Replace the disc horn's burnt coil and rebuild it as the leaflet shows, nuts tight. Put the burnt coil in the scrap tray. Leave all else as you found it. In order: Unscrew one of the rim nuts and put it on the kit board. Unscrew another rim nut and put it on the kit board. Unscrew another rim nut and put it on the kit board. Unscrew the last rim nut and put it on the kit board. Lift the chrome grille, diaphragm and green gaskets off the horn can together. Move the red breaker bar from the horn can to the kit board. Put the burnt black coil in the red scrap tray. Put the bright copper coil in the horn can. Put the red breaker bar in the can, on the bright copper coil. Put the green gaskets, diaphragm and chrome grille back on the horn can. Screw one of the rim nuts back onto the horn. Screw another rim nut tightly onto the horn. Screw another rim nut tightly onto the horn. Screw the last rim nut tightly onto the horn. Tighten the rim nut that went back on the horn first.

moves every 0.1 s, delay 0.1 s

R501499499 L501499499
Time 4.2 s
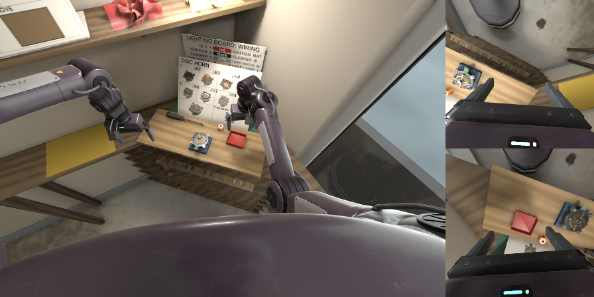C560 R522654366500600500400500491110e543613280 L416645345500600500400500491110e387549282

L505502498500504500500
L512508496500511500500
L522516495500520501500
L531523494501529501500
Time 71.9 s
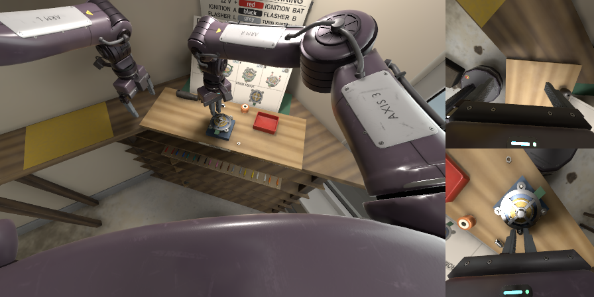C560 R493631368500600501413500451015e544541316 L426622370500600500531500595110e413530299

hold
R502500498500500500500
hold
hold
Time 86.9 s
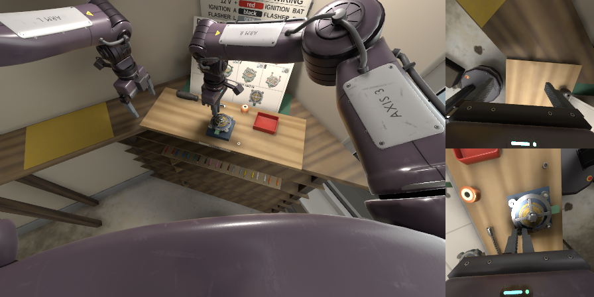C560 R494631368499600500476500403009e543536315 L426623370500600500531500595110e413530299

R502499498501447500500e493495498
R502499498501447500500e494500499
R502499498500448500500e496504500
R501499498500448500500e495504500
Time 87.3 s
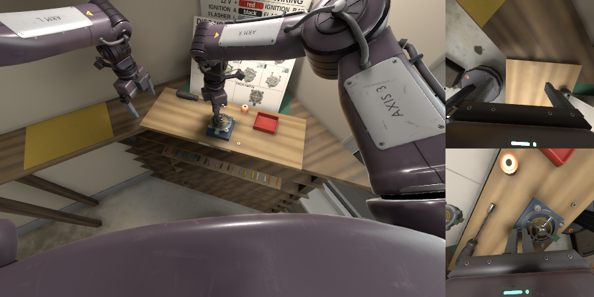C560 R494631368499600500553500415009e543533315 L426622370500600500531500595110e413530298

R501499498501447500500e495503500
R502499498501447500500e496503500
R502499498501447500500e496503500
R502499498500447500500e496504500
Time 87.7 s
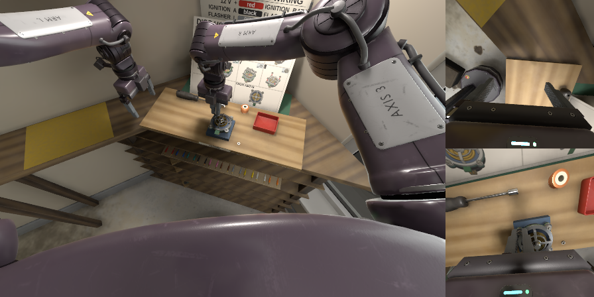C560 R494631368500600500598500480009e543533315 L426622370500600500531500595110e413530298

R502499498500447500500e495504500
R501499498500447500500e496504500
R501499498500447500500e495501499
R502499498500447500500e496503500
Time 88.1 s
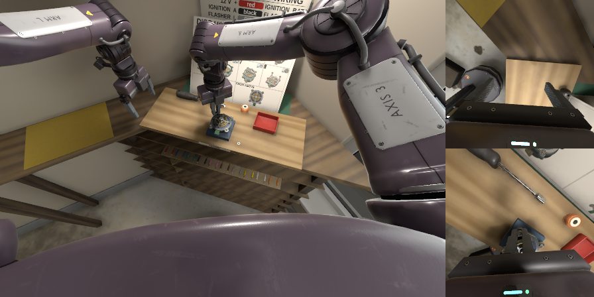C560 R494631368500600500588500548009e543533315 L426622370500600500531500595110e413530298

R502499498501447500500e497502500
R502499499500447500500e497504500
R502499499500447500500e495504500
R501499498500447500500e496504500
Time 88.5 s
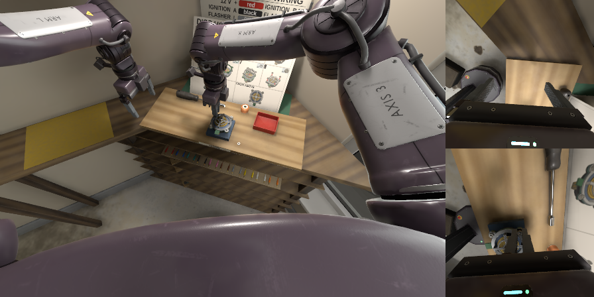C560 R494631368500600500516500599009e543533315 L426623370500600500531500595110e413530299

R501499498500447500500e497504500
R501499498500447500500
R501499499500448500500
R501498498500451500500
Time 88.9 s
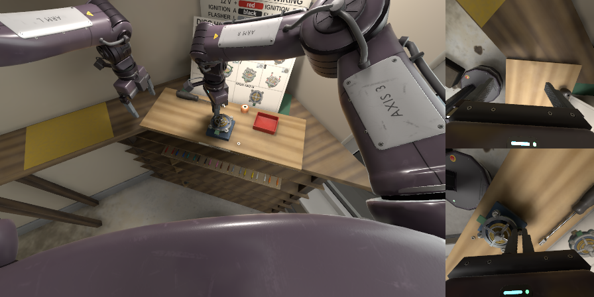C560 R494631368500600500440500580009e541531314 L426623370500600500531500595110e413530299

R501496498500469500500
R502494498
R502495499
hold
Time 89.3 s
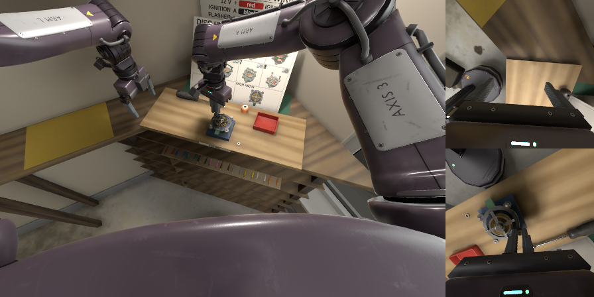C560 R494630368500600500420500561009e540528313 L426623370500600500531500595110e413530299

hold
hold
R503492497501512500500
R506485494501525500500
R514486488500538501500
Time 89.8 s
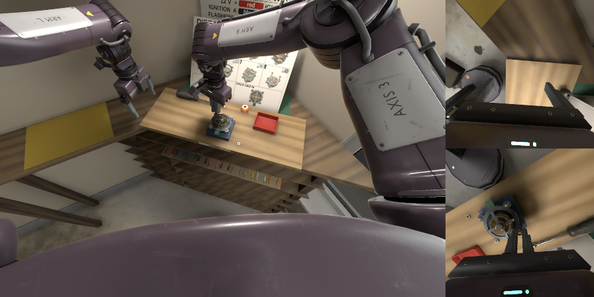C560 R494628367500600500425500567009e541527313 L426623370500600500531500595110e413530299

R521491482499548501500
R526495478499553500500
R527499476499554500500
R527500475500554500500
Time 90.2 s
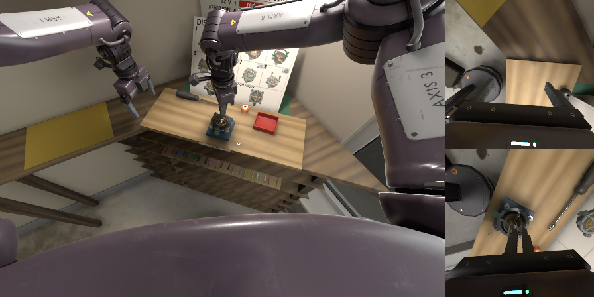C560 R503624360500600500494500600009e560527314 L426623370500600500531500595110e413530299

R527500475500553500500
R526502476499553500500
R523505479499553500500e527506495
R518512484500553500500e516507497
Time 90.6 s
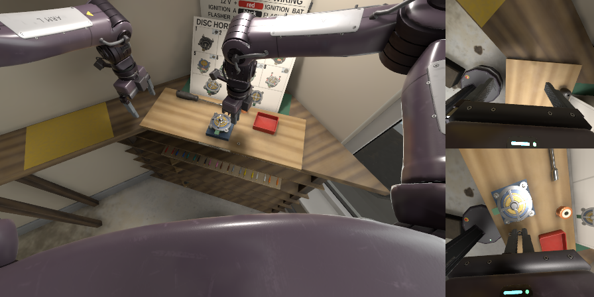C560 R514625350499600500568500573009e576531313 L426623370500600500531500595110e413530299

R512520489500554500500e511515500
R506527493499553500500
R502530497500549500500
R500526499500538500500
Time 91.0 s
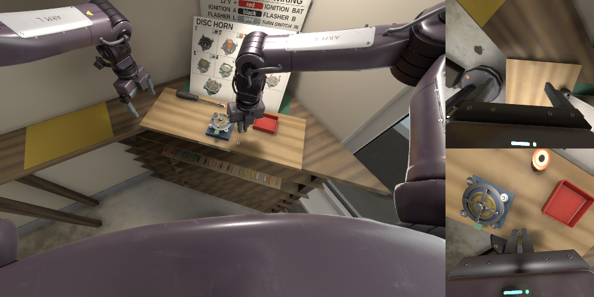C560 R518634346500600500600500502009e579540313 L426622371500600500531500595110e413530299

R500519499500526500500
R500513499500514500500
R500509499501505500510
R500504499501501500509
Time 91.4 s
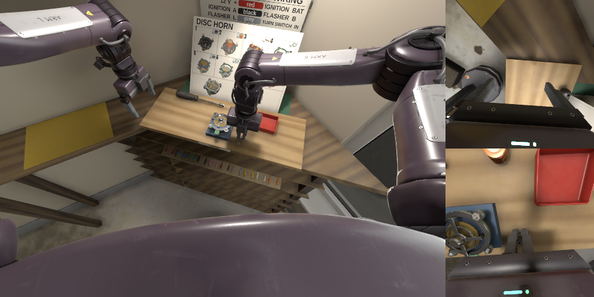C560 R518642346500600500595500469009e579545314 L426622370500600500531500595110e413530299

hold
hold
hold
hold
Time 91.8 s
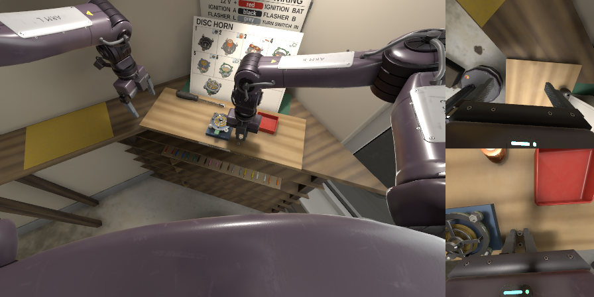C560 R518643346500600500595500468018e579545314 L426622371500600500531500595110e413530299

hold
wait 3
R500500500
hold
R500499499
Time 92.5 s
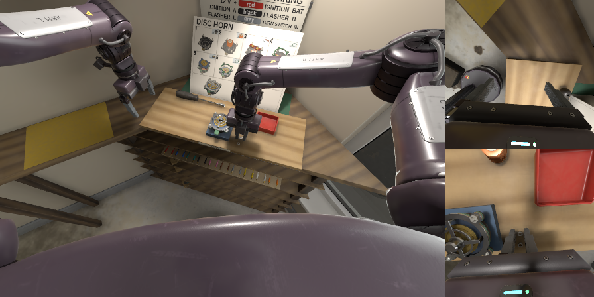C560 R518643346500600500595500468018e579545314 L426622371500600500531500595110e413530299

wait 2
R500493499500501500500
R500485499500506500497e498491500
R500476499500523501500e498483499
R501471498500541500500e498478498
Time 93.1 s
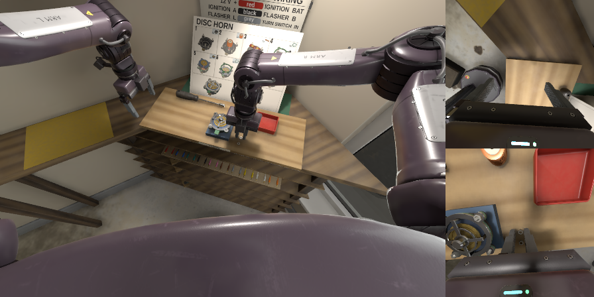C560 R518639346500600500592500460018e579541313 L426622370500600500531500595110e413530299

R501470499500549500500e497475497
R499472501499550500500e494479498
R496476507499550500500e489485500
R493483512500550500500e484489502
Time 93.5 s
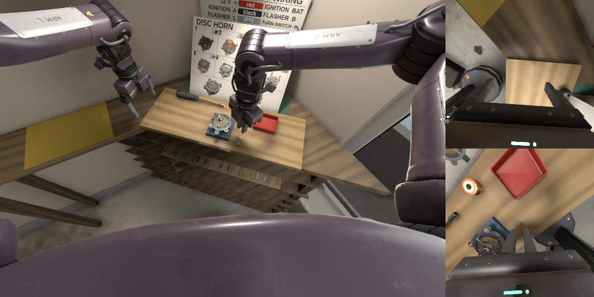C560 R517627347500600500542500409015e578532312 L426622371500600500531500595110e413530299

R490490518500550500500e480495504
R487495522500550501500e474499506
R486498524500549501500e472503507
R487499523500546500500e472508507
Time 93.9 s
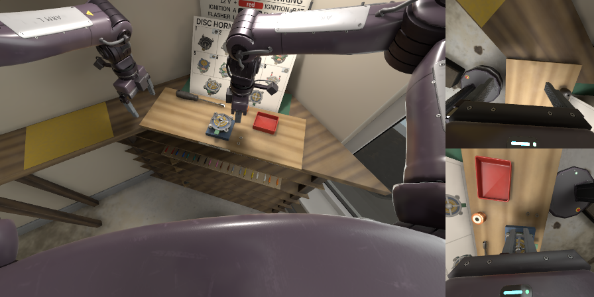C560 R513623354500600500477500403015e571529313 L426622371500600500531500595110e413530299

R490502516500536500500e477508505
R494504510500525500500e482505503
R498505505500513500500e488504502
R500507500e495504501
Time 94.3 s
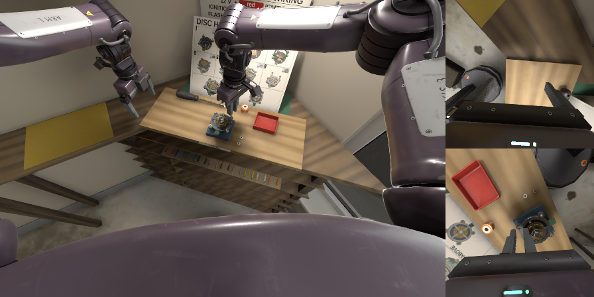C560 R509624363500600500427500432015e562532315 L426623370500600500531500595110e413530298

hold
hold
R501500499
hold
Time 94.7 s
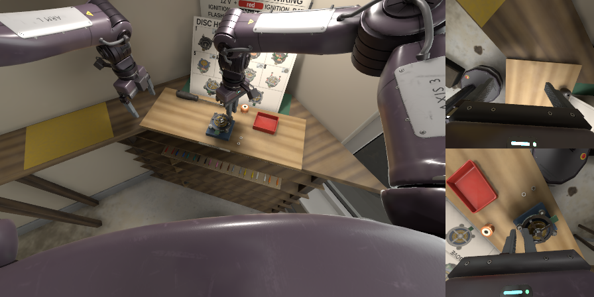C560 R508626363500600500426500432015e562532315 L426622370500600500531500595110e413530299

hold
R501499499
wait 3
R501503498501501500500
R501507497
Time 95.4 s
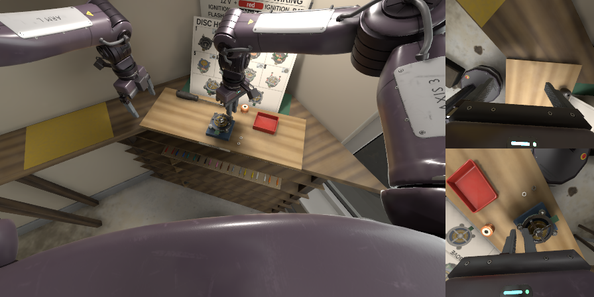C560 R509626363500600501426500433015e562533315 L426622370500600500531500595110e413530299

R502510498500501500500
R502510499
R501508499
R500506498
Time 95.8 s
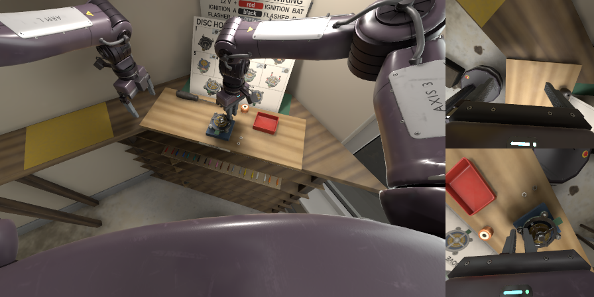C560 R509631363500600500426500433015e562535316 L426622370500600500531500595110e413530299

R500503498
hold
hold
R501499499500500501485
hold
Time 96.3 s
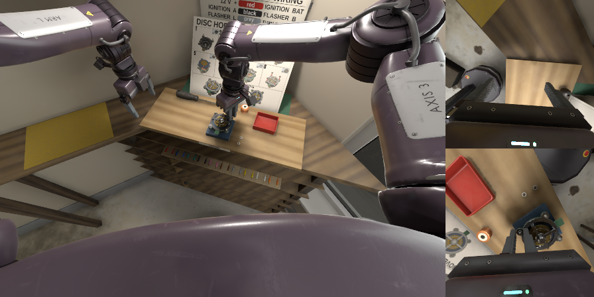C560 R509632363500600500426500433015e562536316 L426622370500600500531500595110e413530299

R501500498500500500500
hold
hold
hold
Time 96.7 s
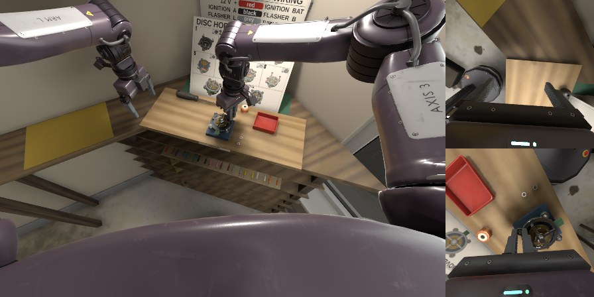C560 R509632363500600500426500433009e562536316 L426622370500600500531500595110e413530299

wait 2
R501499499500478500500
R501499499500455500500
R501499499500447500500e489487498
R501499499501446500500
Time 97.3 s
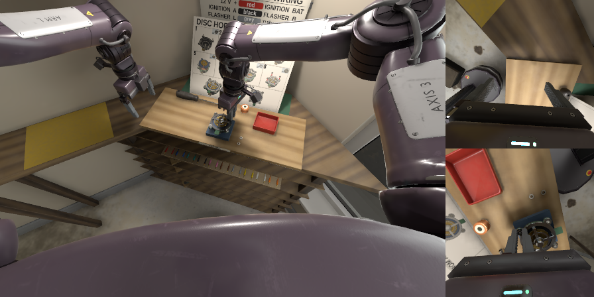C560 R509632363499600500460500408009e560532315 L426622370500600500531500595110e413530299

R501499499501446500500e492494499
R501499499500447499500e495501500
R501499498501447500500
R501499498501447500500e498500500
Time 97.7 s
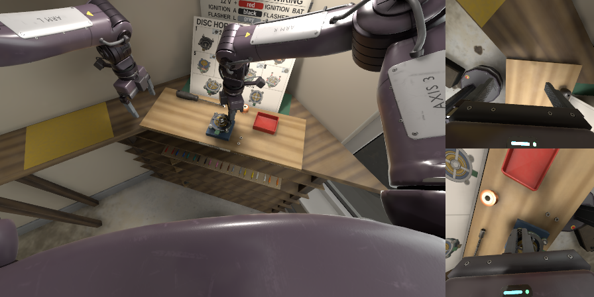C560 R509632363500600500530500405009e559530315 L426623370500600500531500595110e413530299

R501499498500446500500e496506502
R501500499500446500500e497507502
R501499499501447500500
R501499499501447500500e496500500
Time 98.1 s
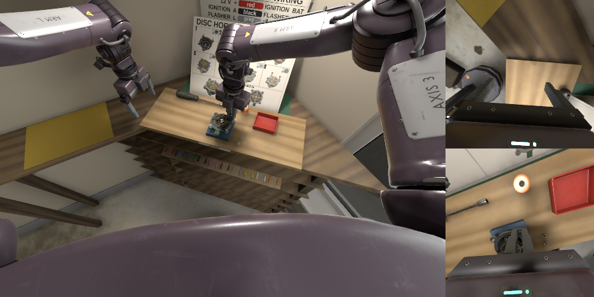C560 R509632363500600500594500466009e559529315 L426622370500600500531500595110e413530299

R501499499500446500500e497504501
R501499499500446500500e497503501
R501499499500447500500e497503501
R501499499500447500500e497503501
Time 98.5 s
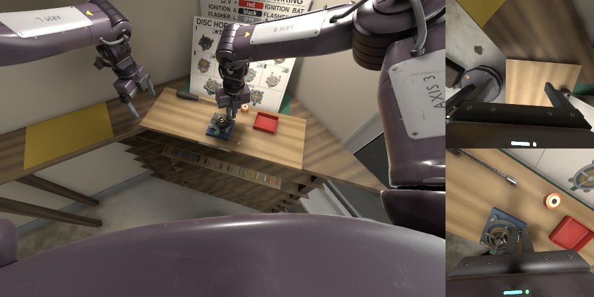C560 R509632363500600500589500545009e559529315 L426622370500600500531500595110e413530299

R501499499501446500500e498503501
R501499499501446500500e497503501
R501499499500447500500e496501500
R501499499500446500500e496503501
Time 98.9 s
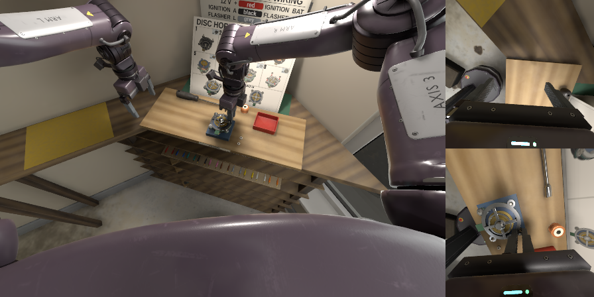C560 R509632363500600500538500593009e559530315 L426623370500600500531500595110e413530299

R501499498500446500500
R501499498500447500500e496500500
R501499499501447500500
R501500499501450500510
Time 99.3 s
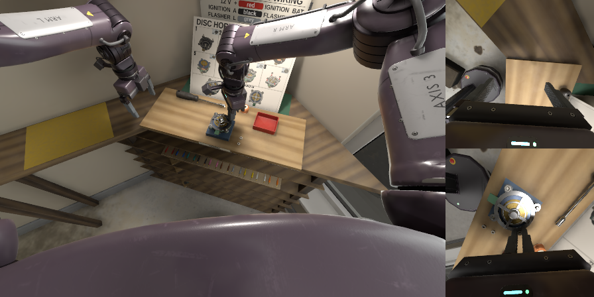C560 R509632363500600500450500586009e558528314 L426623370500600500531500595110e413530299

R501499499500468500506
R501499499500487500500
hold
hold
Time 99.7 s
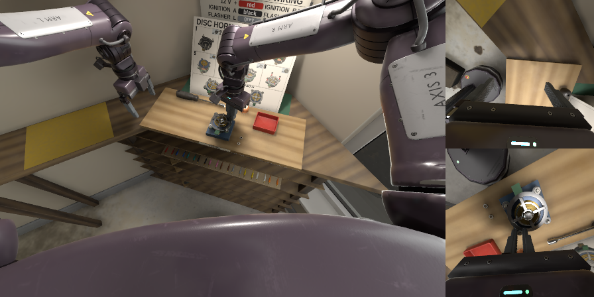C560 R509632363499600500420500560019e557526314 L426622370500600500531500595110e413530299

hold
hold
hold
hold
R501500498500522500500
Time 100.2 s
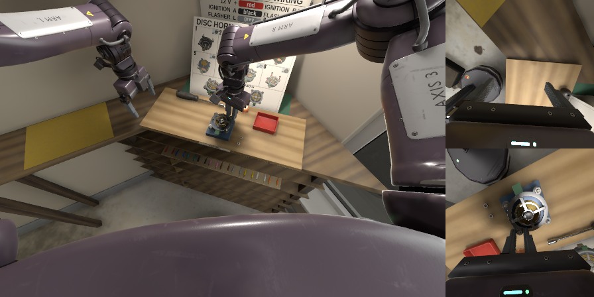C560 R509632363499600500420499560015e557526314 L426623370500600500531500595110e413530299

R501500498500544500500
R501500499500552500500
R501499499500553500500
R501499498500553500500
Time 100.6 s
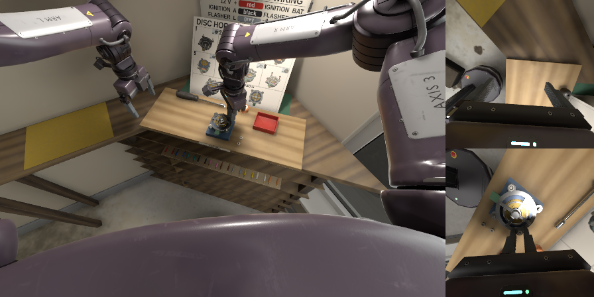C560 R509632363500600500481500598015e560531315 L426622370500600500531500595110e413530299

R501500498500552500500
R501500499500553500500
R501499499500553500500
R501499499500553501500
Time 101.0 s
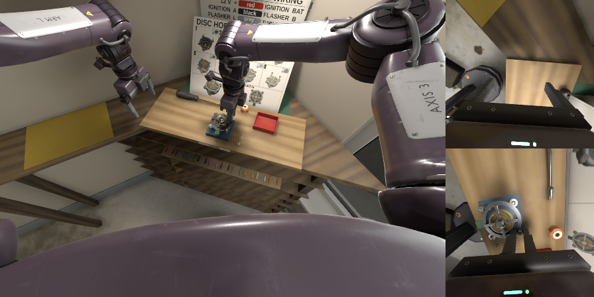C560 R509632363500600500557500582015e562537316 L426622370500600500531500595110e413530299

R500500499500552501500e499507501
R501500499500552500500e495503501
R500499498500553500500e494502501
R501499498500553500500e497500500
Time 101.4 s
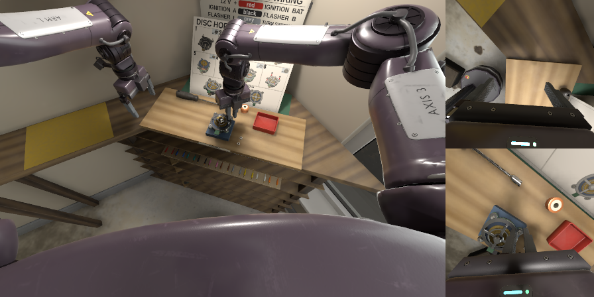C560 R509632363500600500597500526015e563539316 L426623370500600500531500595110e413530299

R501499498500552500500e497500500
R500499499500553500500e496499500
R500500499500553500500e495503501
R501499499500553500500e495503501
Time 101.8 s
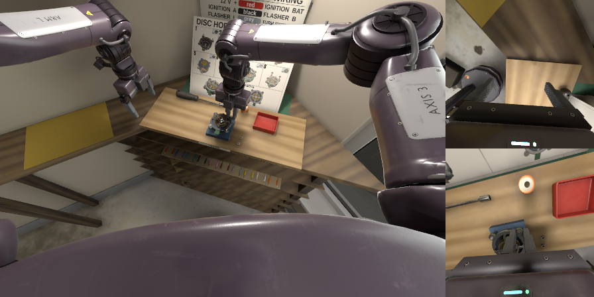C560 R509632363500600500586500449015e563538316 L426622370500600500531500595110e413530299

R502499499500553500500e498501500
R501499498500552501500e498501500
R501500498500552501500e497499500
R501499499500553500500
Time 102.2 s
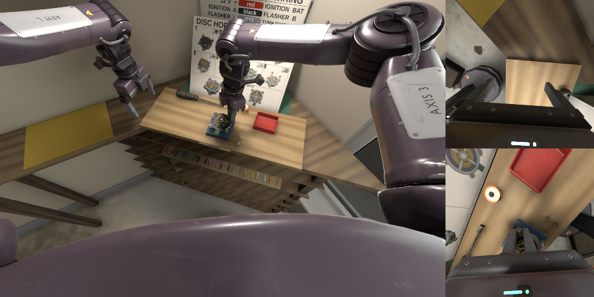C560 R509631363499600500523501403015e563538316 L426622370500600500531500595110e413530299

R500499499499553500500e495503501
R501500498499553500500e494502501
R501499499500553500500e495503501
R501500498500553500500e498501500
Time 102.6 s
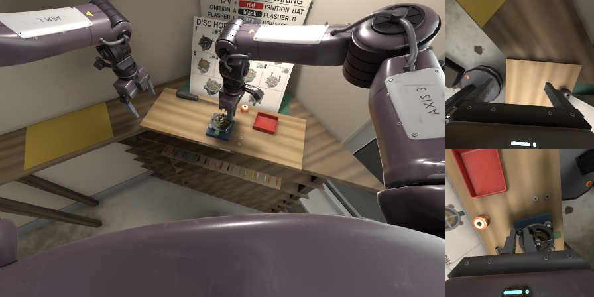C560 R509632363500600500438500422015e563539317 L426623370500600500531500595110e413530299

R501499498500549500485e498500500
R501499499500531500500
R501499499500513500500
hold
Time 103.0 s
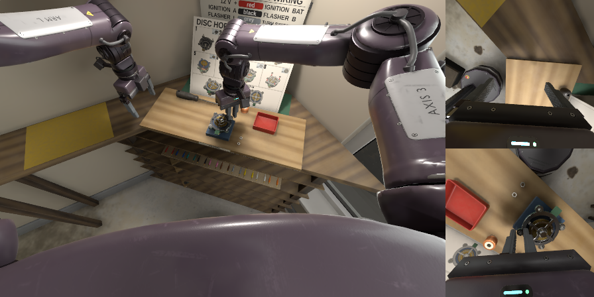C560 R509632363500600500408500461015e563539317 L426623370500600500531500595110e413530299

hold
hold
hold
hold
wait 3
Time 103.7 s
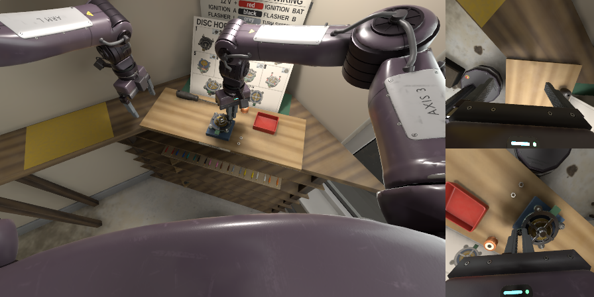C560 R509632363500600500408500461009e563539317 L426623370500600500531500595110e413530299

hold
R502500498500478500500
R502500498500455500500
R501500498500448500500e491489499
R501500498500448500500
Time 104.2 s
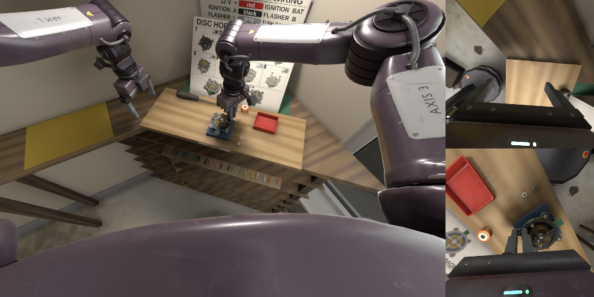C560 R509632363500600500440500420009e562536316 L426623370500600500531500595110e413530299

R501500498500447500500
R501500498500447500500e490488498
R501500498501447500500
R501500498501447500500e493495499
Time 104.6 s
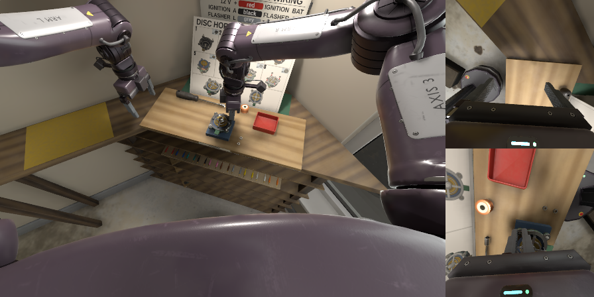C560 R509632363499600500517500401009e560530315 L426623370500600500531500595110e413530299

R500500498500447500500e496504501
R500500498500448500500
R500500498501448500500e497500500
R500500498501447500500e497504501
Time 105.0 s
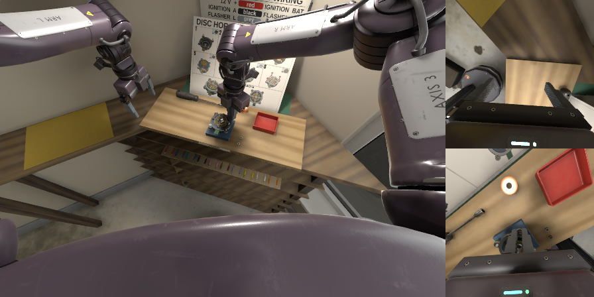C560 R509632363500600500576500435009e559529315 L426623370500600500531500595110e413530299

R500500498500447500500e498507502
R501500498500447500500e497503501
R501500498500447500500e496502501
R501500498500447500500e496503501
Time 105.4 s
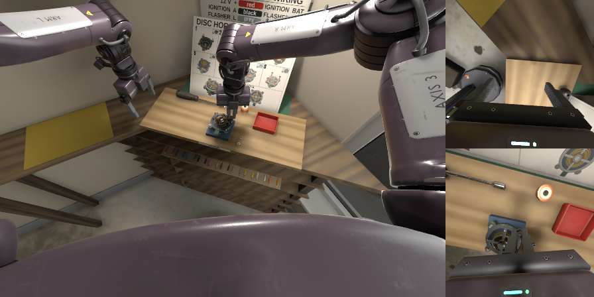C560 R509631363500600501598500520009e559529315 L426623370500600500531500595110e413530299

R501500498500448500500e496503501
R501500498500448500500e496503501
R502500498500447500500e497504501
R502500498500447500500e497504501
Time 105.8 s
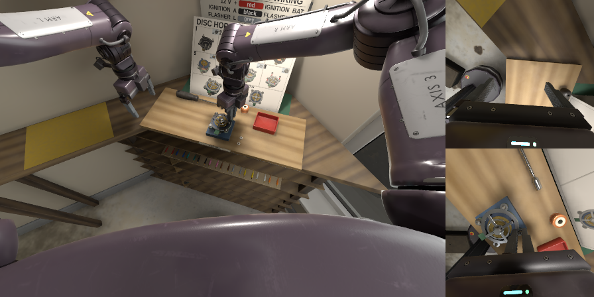C560 R509631363499600500554500584009e559529315 L426622370500600500531500595110e413530299

R502500498501447499500e496502501
R502500499501448499500e496502501
R502500499500448500500e496503501
R502500499500447500500e495501500
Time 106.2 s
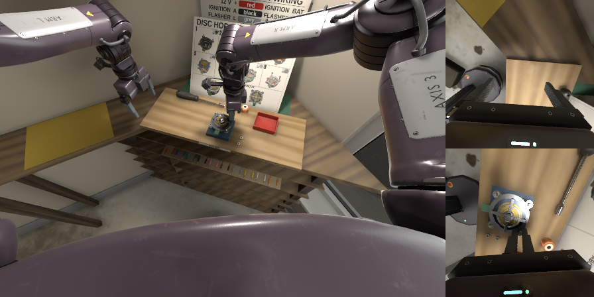C560 R509632363500600500477500597009e559529315 L426623370500600500531500595110e413530299

R502500499500447500500
R502500499500451499510
R502500499501468499506
R502500500501487500500
